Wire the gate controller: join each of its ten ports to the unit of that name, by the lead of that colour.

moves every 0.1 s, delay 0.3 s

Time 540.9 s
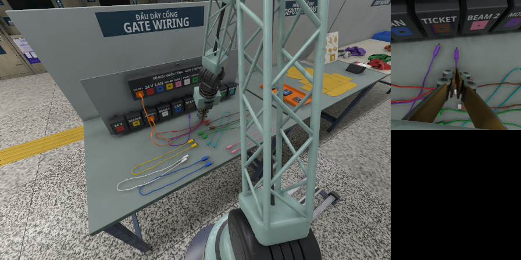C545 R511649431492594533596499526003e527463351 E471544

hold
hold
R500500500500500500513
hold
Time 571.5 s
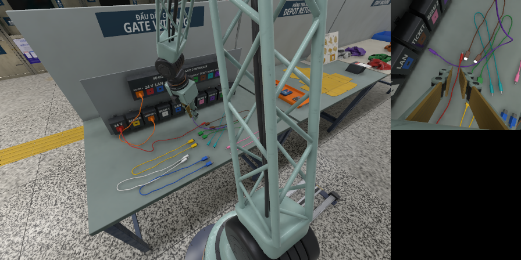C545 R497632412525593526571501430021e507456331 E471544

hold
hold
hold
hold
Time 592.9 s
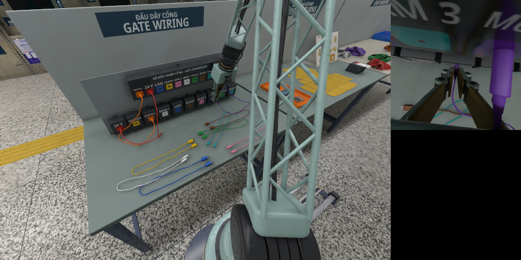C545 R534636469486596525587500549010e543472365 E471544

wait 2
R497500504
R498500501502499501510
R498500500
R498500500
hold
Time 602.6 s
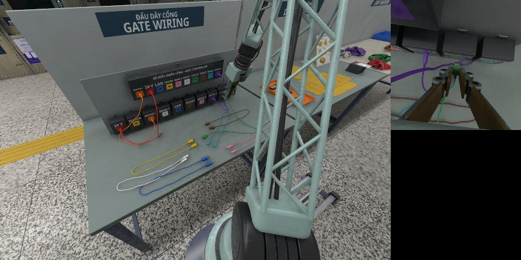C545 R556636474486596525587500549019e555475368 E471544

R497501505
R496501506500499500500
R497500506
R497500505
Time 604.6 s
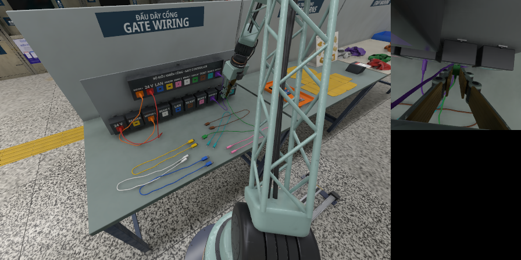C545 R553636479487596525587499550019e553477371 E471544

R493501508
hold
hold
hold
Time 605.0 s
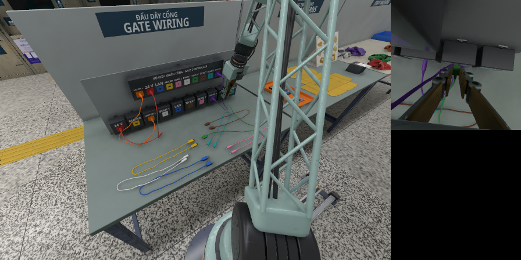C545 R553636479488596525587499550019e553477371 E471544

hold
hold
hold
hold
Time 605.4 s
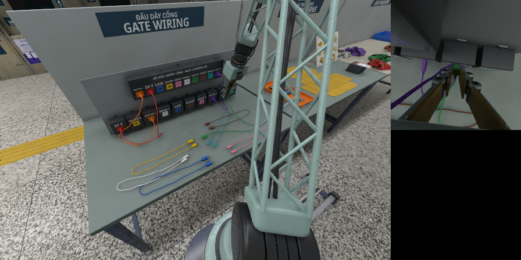C545 R554636479488596525587498550019e553477371 E471544

hold
hold
hold
R496501504
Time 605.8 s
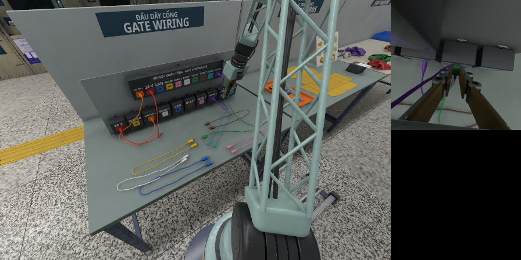C545 R554636479488596525587499550019e553477371 E471544

R498501499502500501510
R498501498
hold
hold
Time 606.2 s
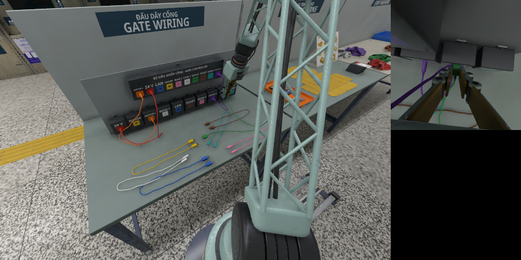C545 R554636479487596526587499549019e554477371 E471544

R501498499
R503490496
R505479491
R508465486
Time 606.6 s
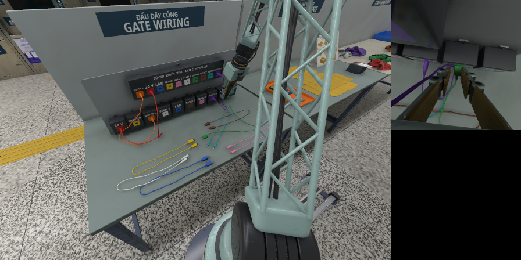C545 R553637479485595527587500550029e554477370 E471544

R511455482
R512447479
R512444478
R511443477499499500500
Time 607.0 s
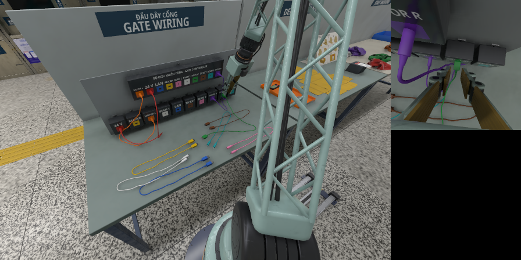C545 R556625474485595527587500550029e555471363 E471544

R508447474498497500500
R496462464498488499500
R482480456498479499500
R472498453497473499500
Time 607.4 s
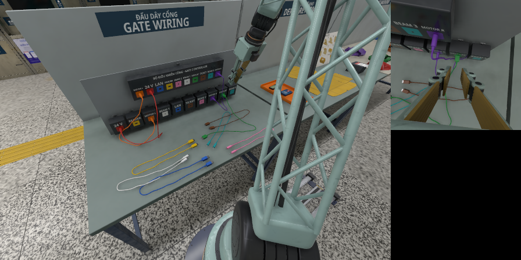C545 R561601464484595528586499551029e555460345 E471544

R468510454497471499500
R465516455497471499500
R465516454496471499500
R466517455496470499500
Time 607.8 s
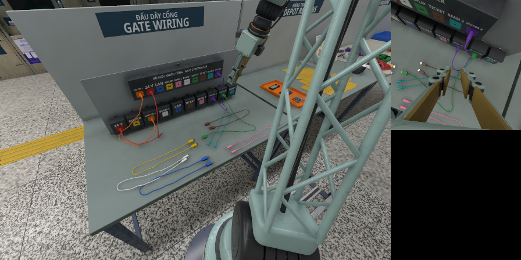C545 R553594446479595521566498575029e552452330 E471544

R467519456497470499500
R468521457498470499500
R469526460498470499500
R472532463497471499500
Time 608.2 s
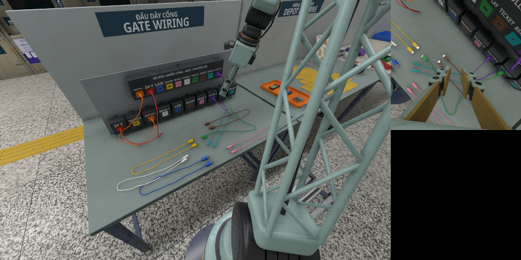C545 R538601426476597509528498596029e548450325 E471544

R475536466498471499500
R478541470498471499500
R480542474499473499500
R483539479499477500500
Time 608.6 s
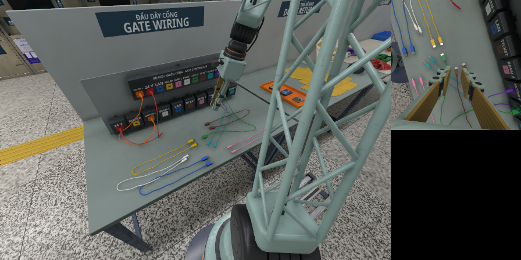C545 R525613410477597498485499599029e543450325 E471544

R487531481500481500500
R491523487500486500500
R494515491500491500500
R498507496500495500500
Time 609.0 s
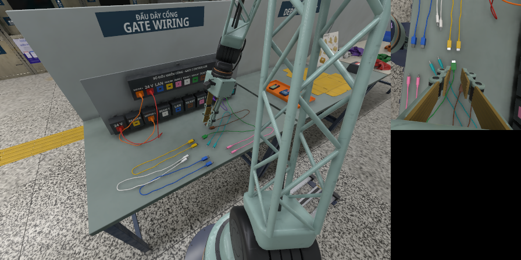C545 R517630399482598489449500586029e537454335 E471544

hold
hold
hold
R500512501
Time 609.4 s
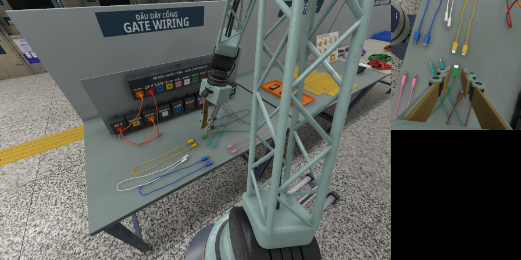C545 R515636396484598487438500579029e534456340 E471544

R502523502500501500500
R503530504
R503527502
R502522502
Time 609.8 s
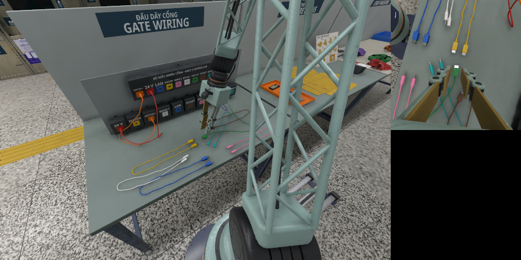C545 R515639396484598487439500579029e534457341 E471544

R502514501
R501507501
R500503501
hold
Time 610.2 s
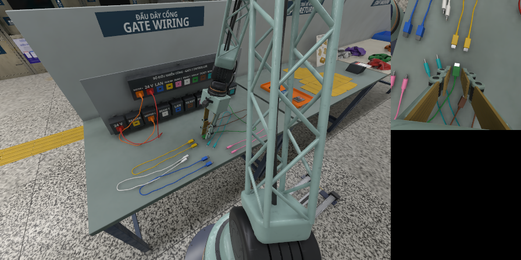C545 R516650397483598486439501579029e534463352 E471544

R500501500500500500471
hold
hold
hold
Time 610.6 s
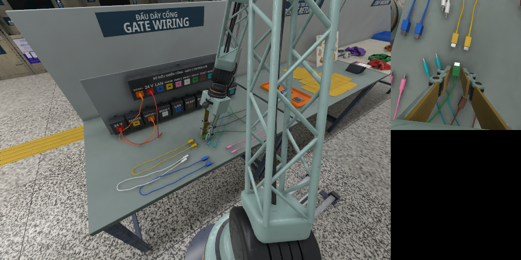C545 R516651397483598487439500579029e534464353 E471544

hold
hold
hold
hold
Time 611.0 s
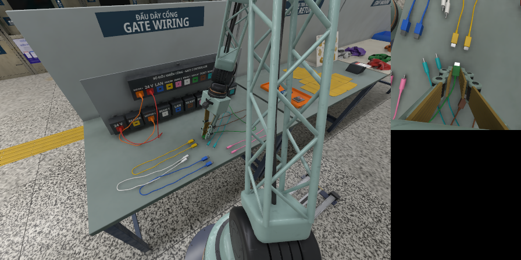C545 R516651397483598487439500579019e534464354 E471544

R500489500
R500477501500502500500
R499463504500509500500
R499457510500517500500
R499457513499523500500
R498463517499527500500
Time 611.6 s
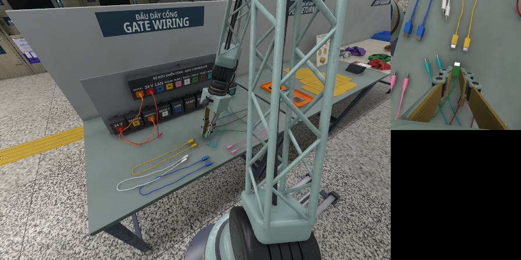C545 R516646397483598487440500580019e535462349 E471544

R498466519500528500500
R498466519500528500500
R498467521500529501500
R498469523500529501500
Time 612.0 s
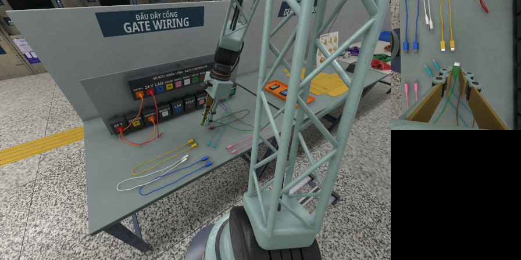C545 R516629403481598493469500595019e536454335 E471544

R497469525501528500500
R497470524501528500500
R497470525501529500500
R498470526501529500500
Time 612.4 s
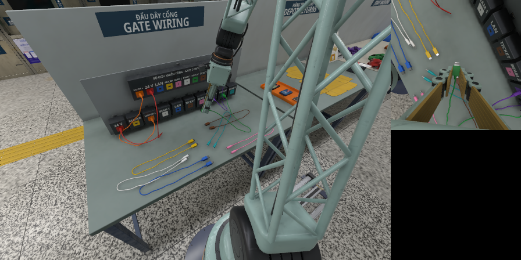C545 R515614412479598502513501599019e537450325 E471544

R498471527500528500500
R497472528501528500500
R495475530501528500500
R493481531501526500500
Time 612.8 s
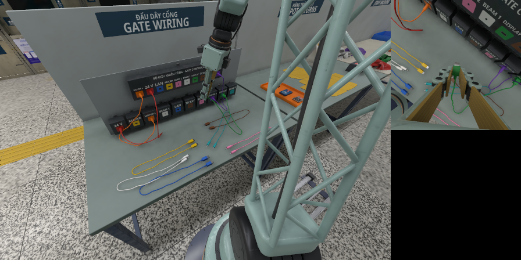C545 R514601423483598511553500585019e536448319 E471544

R490498532501517500500
R486513530501508500500
R487515525
R491509517
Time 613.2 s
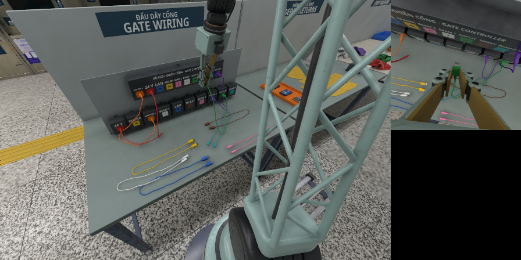C545 R512589436489598516583500555019e534448320 E471544

R495503507
R498502502
hold
hold
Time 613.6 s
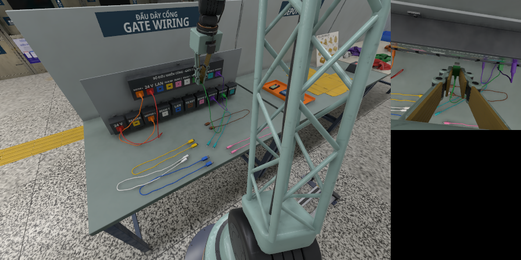C545 R507594447491598517587500549019e530452331 E471544

hold
hold
R498500502
R496500504
R496500506
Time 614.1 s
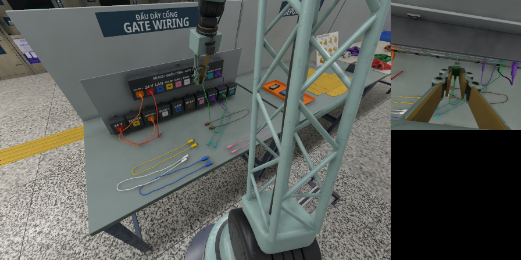C545 R507594447490598518587500549019e531452331 E471544

R497500506
R497500506
R496500506501500501500
R496500506
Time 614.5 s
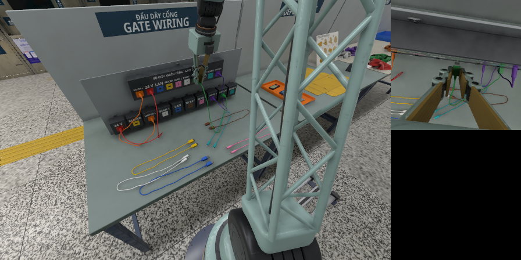C545 R506594448490598518587500550019e530453332 E471544

R495500507
R494500509502500501500
R493501510
hold
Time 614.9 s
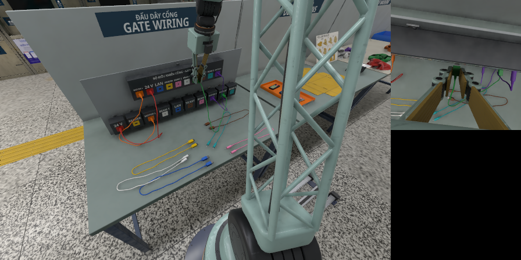C545 R504594451490598518587500550019e529454334 E471544

hold
hold
hold
hold
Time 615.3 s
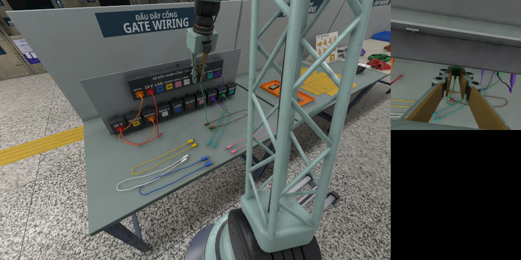C545 R503594452490598518587500549019e529454335 E471544

R497500503
R498500501502500501510
R499500500
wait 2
R500499499
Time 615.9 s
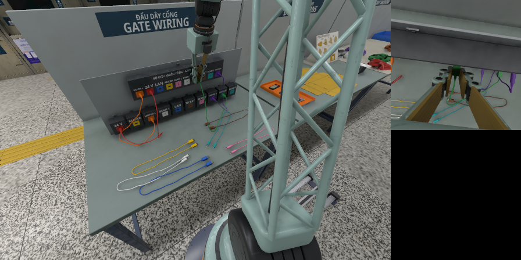C545 R504594452490598519587499549019e529454334 E471544

R502491496
R506483491500498501492
R512480481500491500500
R517486472499484500500
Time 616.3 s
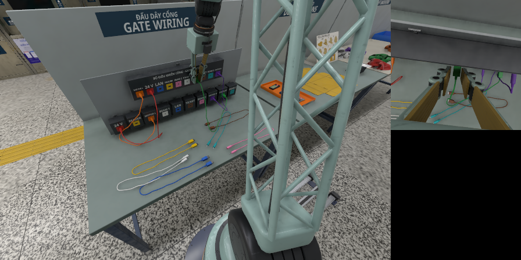C545 R503594451489598520587500549029e529454333 E471544

R520498467499478500500
R521510468499474500500
R519518469499472500500
R518521471499472499500
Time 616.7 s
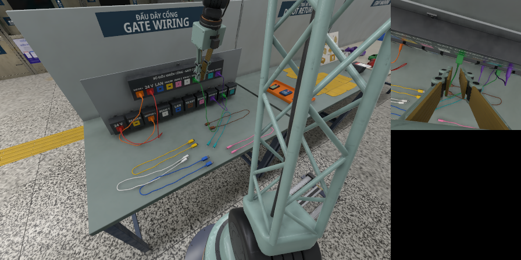C545 R509587442486597518577500563021e533450325 E471544

R515526476498472499500
R511531482498472499500
R508535488498472499500
R505536491499472499500
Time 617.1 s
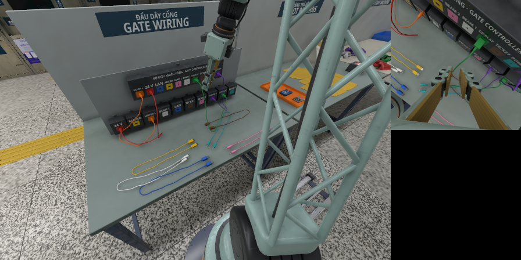C545 R517595429480597511545499589021e538448320 E471544

R503540496499473499500
R502541498499473499500
R500541499500473499500
R500540499500474499500
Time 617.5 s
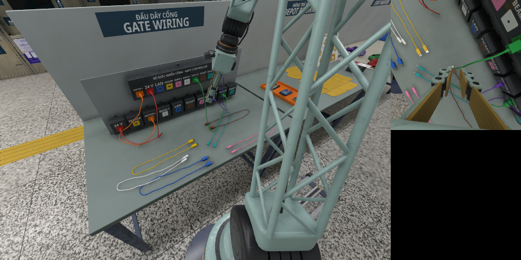C545 R520610424478597501503500600021e540452330 E471544

R500534500501478499500
R500528500501482499500
R500519499501487499500
R500514500500492500500
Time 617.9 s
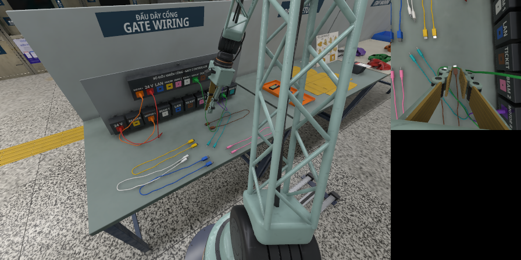C545 R521628423480598492464501593021e539460346 E471544

R500507499500496500500
hold
R500499500
hold
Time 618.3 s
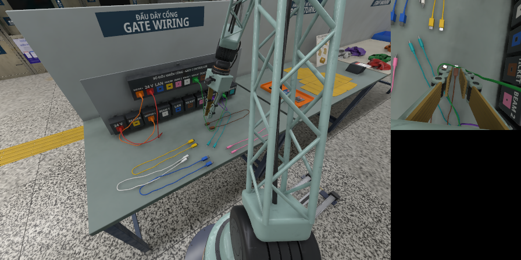C545 R521636423482598488448501585021e538465355 E471544

hold
hold
R507507505500500500504
R514515510500499500500
R513525510500499500500
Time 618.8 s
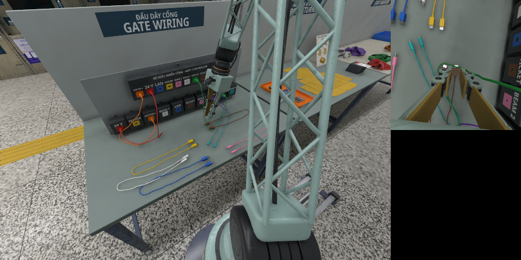C545 R521636423482598489448500585021e538465355 E471544

R507530504
R499525499
R493516496
R492508495
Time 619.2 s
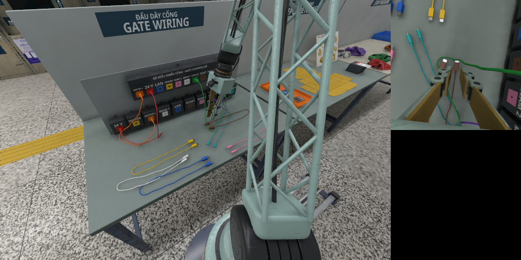C545 R525642426482598488447500585025e540469361 E471544

R493506495
R496503497
R499502500
hold
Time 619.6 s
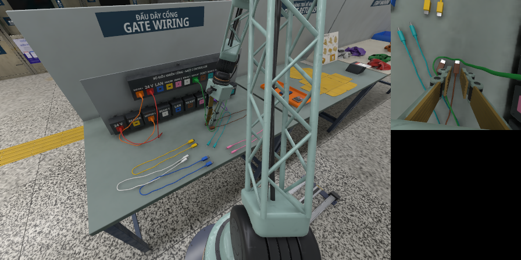C545 R523650425482598488447500585025e539472365 E471544

hold
hold
R500500500500500500475
hold
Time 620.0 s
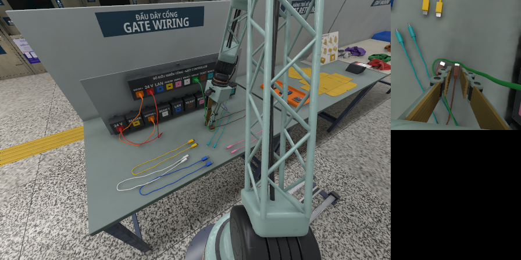C545 R522651425482598489447500585025e538472366 E471544

hold
hold
hold
hold
hold
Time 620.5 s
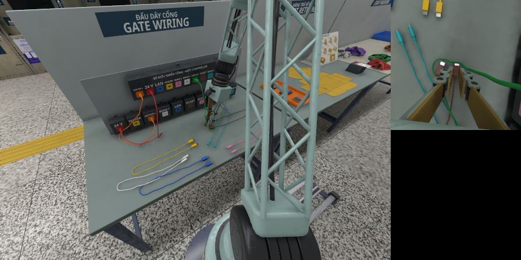C545 R522651425482598489447500585015e538472366 E471544

hold
R507496504
R514489509
R517475511500503500500
R515463510500508500500
R509457506500516500500
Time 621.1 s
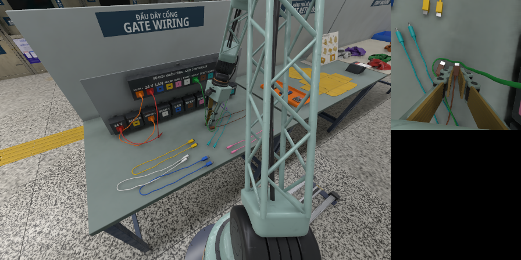C545 R523651425483598489447500585015e539472365 E471544

R503458502500524500500
R500460500500528499500
R499461500500529500500
R499463500499529500500
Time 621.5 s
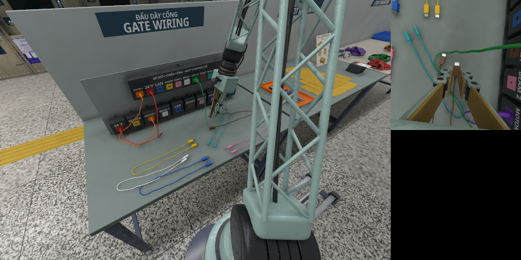C545 R529636429481598492458500591015e543466357 E471544

R500463501499528500500
R499463503499528500500
R499464504500528501500
R498465505500528501500
